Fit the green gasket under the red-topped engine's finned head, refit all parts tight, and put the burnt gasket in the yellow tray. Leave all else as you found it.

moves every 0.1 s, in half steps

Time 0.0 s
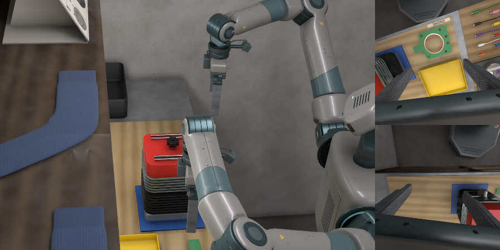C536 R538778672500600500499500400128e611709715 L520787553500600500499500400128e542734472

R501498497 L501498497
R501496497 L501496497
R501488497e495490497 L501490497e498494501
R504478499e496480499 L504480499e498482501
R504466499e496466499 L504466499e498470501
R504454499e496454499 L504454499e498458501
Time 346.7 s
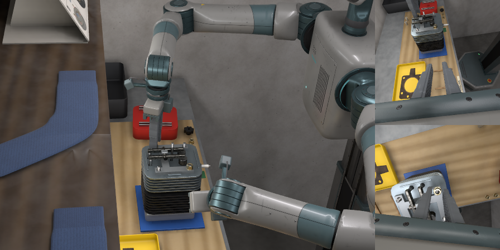C536 R493790630499600500523500597027e508724715 L528769542489571570599500515024e617718471

R516432529500476500500
R529444551500450500500
R538464571500422500500
R544484582500394500500
R547502588500374498500
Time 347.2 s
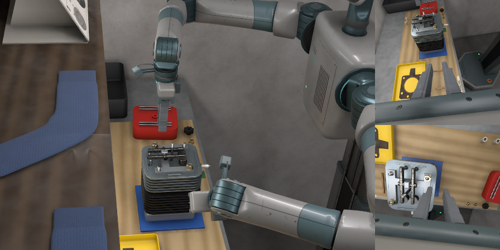C536 R498782641498600499480500598027e510719725 L528769542489571570599500515024e617718471

R547516588500362498500e528504581
R547528586500356498500e532510584
R546536584500354500500e534512580
R544544582500352500500e536518578
R542550579500352500500
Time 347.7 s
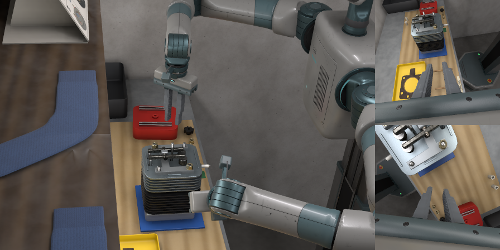C536 R507788657499600499408500540027e516720741 L528769542489571570599500515024e617718471

R541556575500352498500
R541560575500354498500
R539560573500354500500
R539560573500352500500e541518561
R539560573500352500500e542512559
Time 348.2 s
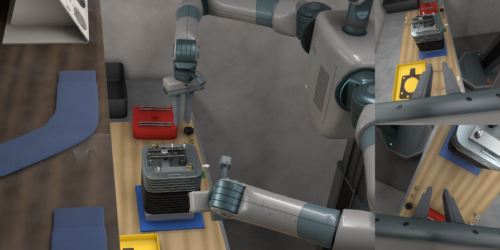C536 R514800671501600499416500446027e524725754 L528769542489571570599500515024e617718471

R540560571500352500500e542508557
R540560571500352500500e544512555
R540562571500352500500e544510553
R538562571500354500500e545508551
R536564570500360502500e547510550
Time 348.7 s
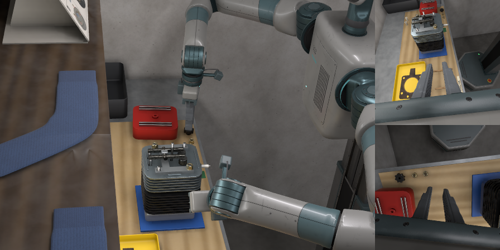C536 R521812684501600500498500400027e533727766 L528769542489571570599500515024e617718471

R534566568500372502500e546510545
R533572562500394500500e542516541
R528576553500422500500e534520530
R521572538500452500500
R513564522
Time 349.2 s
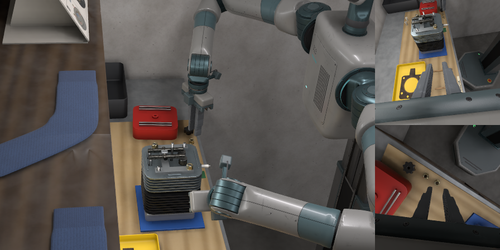C536 R526825694500600500554500416027e541730773 L528769542489571570599500515024e617718471

R507542509
R504522503500496500500
hold
hold
hold
R504516503500502502500
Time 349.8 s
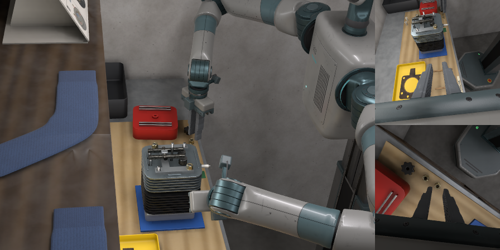C536 R526830695500600500558500418027e542732773 L528769542489571570599500515024e617718471

R502536502500504502500
R502558502
R502570500500504502500
R502564500
R504550501
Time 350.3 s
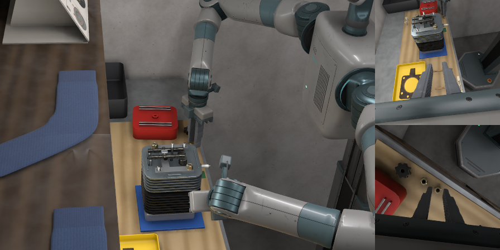C536 R527840695500600500556500417027e541738771 L528769542489571570599500515024e617718471

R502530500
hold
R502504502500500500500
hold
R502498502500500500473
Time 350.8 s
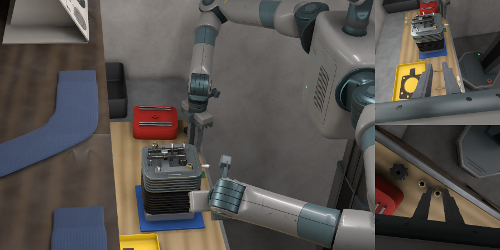C536 R527844695500600500556500417027e541740771 L528769542489571570599500515024e617718471

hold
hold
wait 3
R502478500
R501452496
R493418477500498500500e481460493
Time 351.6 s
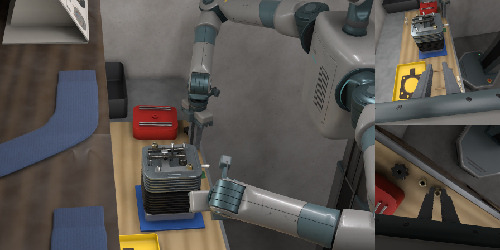C536 R527841695499600500556501417016e541739771 L528769542489571570599500515024e617718471

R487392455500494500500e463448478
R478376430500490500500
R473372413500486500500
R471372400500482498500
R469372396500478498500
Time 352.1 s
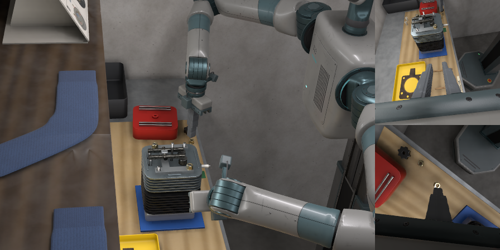C536 R522819683499600500561501420000e532729764 L528769542489571570599500515024e617718471

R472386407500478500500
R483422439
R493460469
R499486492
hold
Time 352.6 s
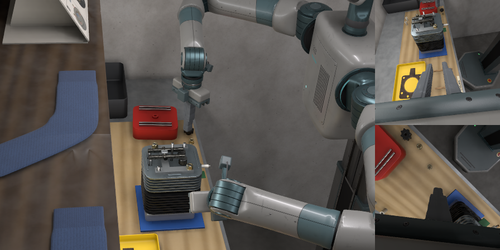C536 R519805670499600500568501427000e524722754 L528769542489571570599500515024e617718471

hold
hold
R501502504500500500527
R504512515500502500500
R504530529500506500500
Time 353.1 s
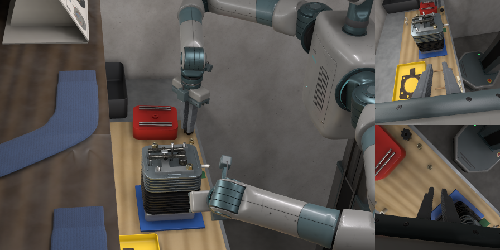C536 R518805671499600500568501427027e524722754 L528769542489571570599500515024e617718471

R506558552500512500500
R507582570500516500500
R509600574498518500500
R508606568498514500500
R507594548500510500500
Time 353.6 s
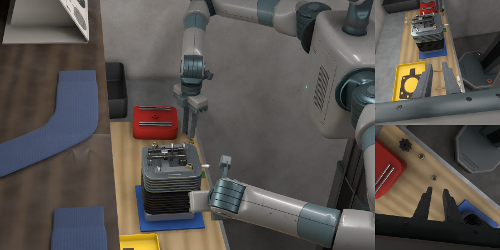C536 R519820682500600500561500421027e532730763 L528769542489571570599500515024e617718471

R504574529
R502544510
R501522504
hold
hold
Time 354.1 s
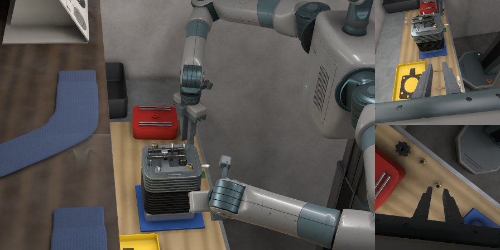C536 R519830685500600500559500419027e534735764 L528769542489571570599500515024e617718471

hold
R504516501498498500500
R504536501498496500500
R504558501e496526485
R502570500500496500500
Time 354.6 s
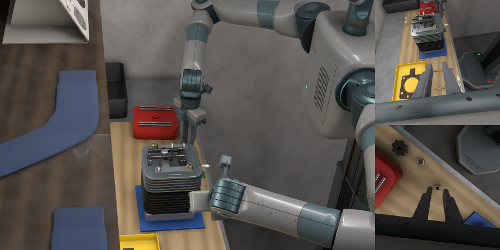C536 R520836685500600500560500420027e534737764 L528769542489571570599500515024e617718471

R502564502
R502550502
R502528502
hold
hold
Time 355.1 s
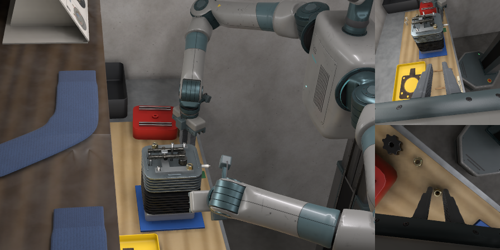C536 R520844685500600500561500421027e534741762 L528769542489571570599500515024e617718471

hold
hold
R500500502500500500473
hold
hold
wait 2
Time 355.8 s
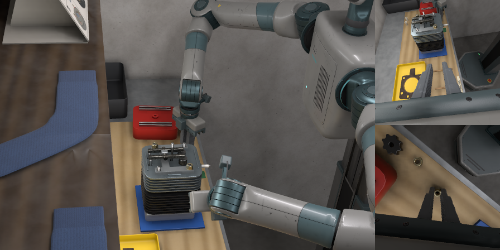C536 R520844685500600500561500421016e534741762 L528769542489571570599500515024e617718471

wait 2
R502478500
R500454498
R498420484500498500500
R493394467500496500500
R488374448500492500500
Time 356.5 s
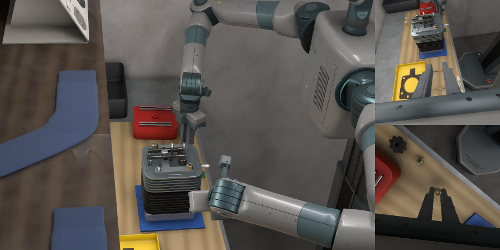C536 R519834683500600500561500421016e532737762 L528769542489571570599500515024e617718471

R482368431500488500500
R480366420500484500500e443432439
R479366416500480498500e441426434
R479366414500478498500
R479366414500476498500
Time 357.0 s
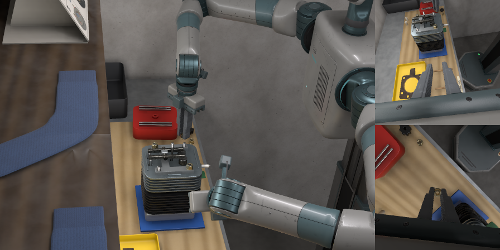C536 R515809668500600500569500428016e522724752 L528769542489571570599500515024e617718471

R479366414500476500500
R479370414500474500500
R480384420498474500500
R480402422498474500500
R478424418498474500500e470454418
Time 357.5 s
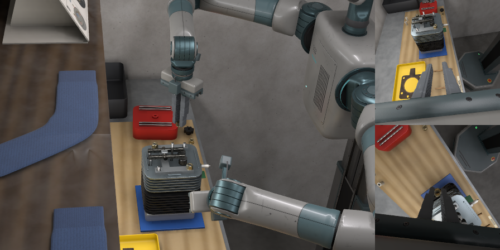C536 R510785652501600500580500441016e514711737 L528769542489571570599500515024e617718471

R476442407500474500500e468464406
R470450390500474500500e467468386
R467454373500474500500e469472372
R463462361500474502500
R461476356498476502500
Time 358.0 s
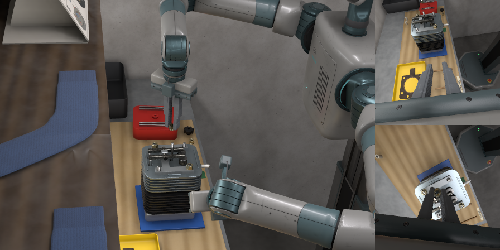C536 R505776633501600500589499454016e508704715 L528769542489571570599500515024e617718471

R464496363498480502500
R468518378498482502500
R475544401498486502500
R481564426
R487572455
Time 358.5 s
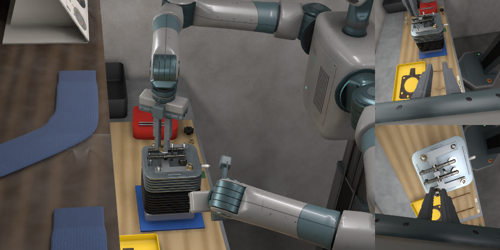C536 R498779607501600500594499467016e506708692 L528769542489571570599500515024e617718471

R493566479500498502500
R499544494
R502524502
hold
hold
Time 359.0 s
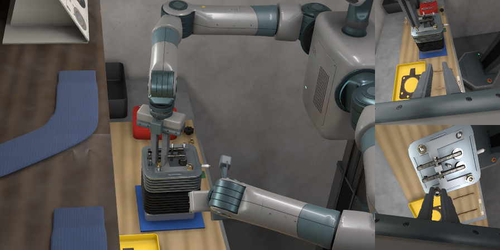C536 R497788604501600500595500467016e506713688 L528769542489571570599500515024e617718471

hold
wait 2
R501502504
R499506504
R501510504
R502512502
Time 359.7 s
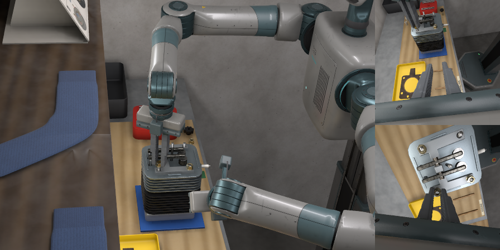C536 R497789604501600500595500467016e506714688 L528769542489571570599500515024e617718471

R502514502
R502514502
R502510502
hold
hold
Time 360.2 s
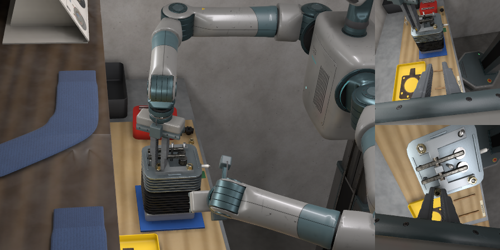C536 R497791604501600500595500467016e506715688 L528769542489571570599500515024e617718471

hold
R502502502498546500500
R502504502498592500500
R502504502500632500500
R502504502500648500500
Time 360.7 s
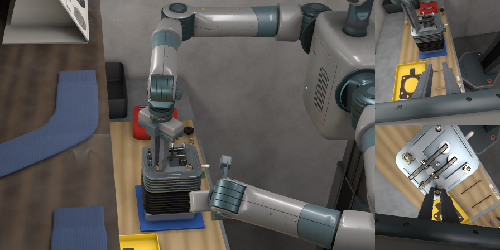C536 R497791604501600500571499430016e506716689 L528769542489571570599500515024e617718471

R502504502500654500500e500500498
R502504502500658500500
R501504504500658500500
R499504504500658500500
R499504504500658500500
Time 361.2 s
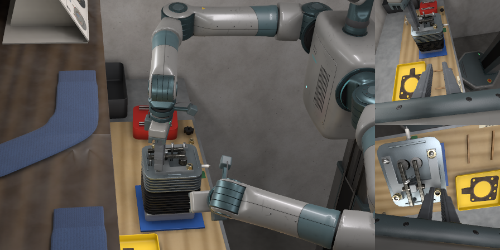C536 R497791604500600499476499403016e506715689 L528769542489571570599500515024e617718471

R499504504500658500500
R501504504500658500500
R501504504500658500500
R501504506500658500500
R501504506500658500500
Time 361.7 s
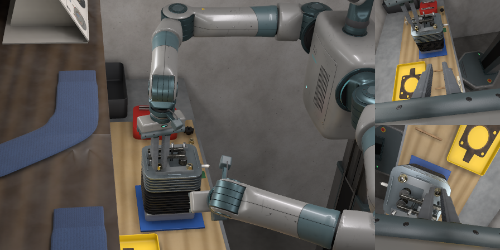C536 R497791603499600499407499462016e506716689 L528769542489571570599500515024e617718471

R501504506500658500500
R501504506500658500500e501504496
R503504507500658498500
R503504507500658498500
R503504507502658498500
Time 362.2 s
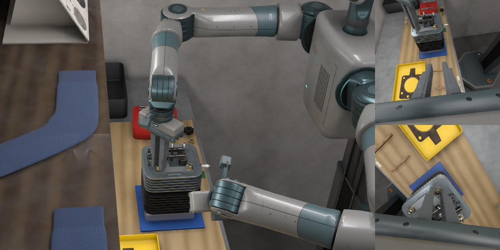C536 R497792604499600500428500569016e506716689 L528769542489571570599500515024e617717471

R503504507502658498500
R503504507502658498500
R503504505502658500500e501504494
R503504505502658500500
R503504505502658500500
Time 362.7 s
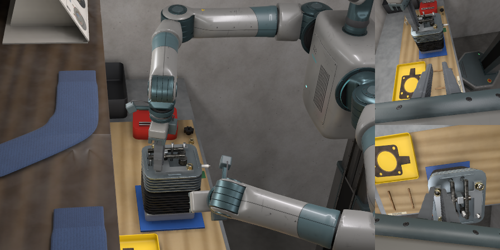C536 R497792604500600500523500597016e506717688 L528769542489571570599500515024e617718471

R503504505500658498500
R503504505500658498500
R503504505500656498500
R503504505500624500500
R504504503500580500500
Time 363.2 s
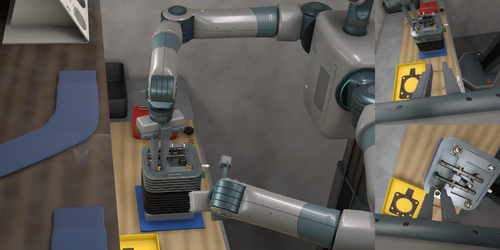C536 R497792604500600500593500536016e506718689 L528769542489571570599500515024e617718471

hold
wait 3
R502498502
hold
hold
hold
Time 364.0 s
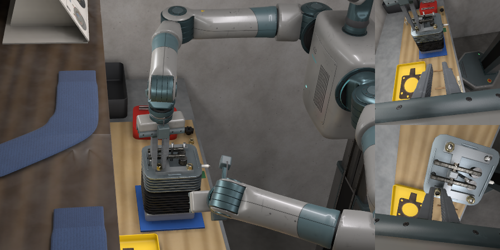C536 R497792604500600500597500526016e506718689 L528769542489571570599500515024e617718471

hold
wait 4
R504500503500454500510
R504502503500408500509
R504502503500368500500
R502502502500352500500
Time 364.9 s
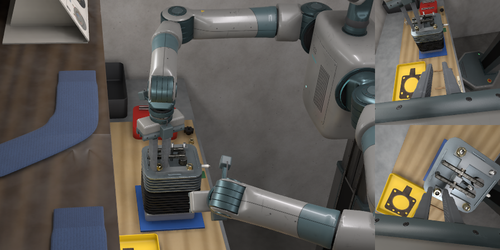C536 R497792604500600500582500558025e506718689 L528769542489571570599500515024e617718471

R501500504500348500500
R501498504500346500500
R501498504500344500500
R502498502500344500500
R502498502500344500500
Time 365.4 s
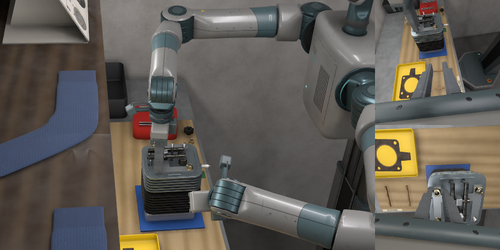C536 R497792604500600501493499600025e506717688 L528769542489571570599500515024e617718471

R502498502498344500500
R504498503498344500500
R504498503498344500500
R504498503498344500500
R502498502500344500500
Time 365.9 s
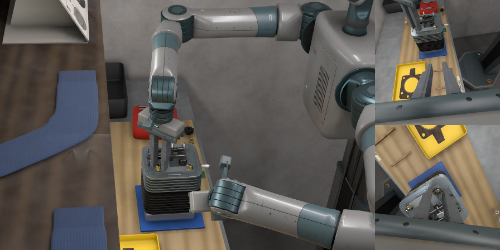C536 R497792604500600500410500544025e506717689 L528769542489571570599500515024e617718471

R502498502500344500500
R502498502500344500500e500492498
R502498502498344500500
R502498502498344500500
R502498502498344500500
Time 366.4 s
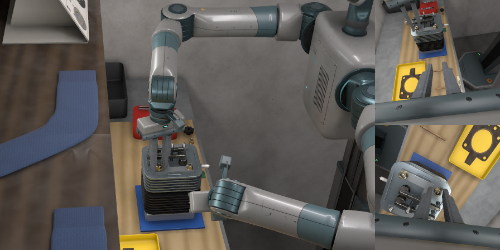C536 R497792604500600500416500445025e506716689 L528769542489571570599500515024e617718471

R502498502500346500500
R502498502500346500500
R504498503500344500500
R504498503500344500500
R504498503498344500500
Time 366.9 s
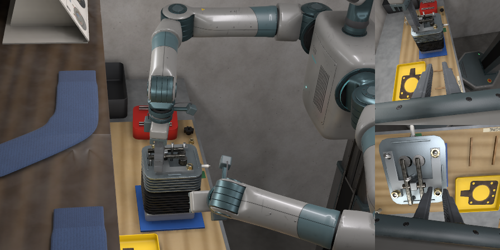C536 R497792604500600500505500400025e506716689 L528769542489571570599500515024e617718471

R502498502498348500500
R501498504498382500500
R501498504500430502475
R502498502500504502500
R501500504502570500500e501494496
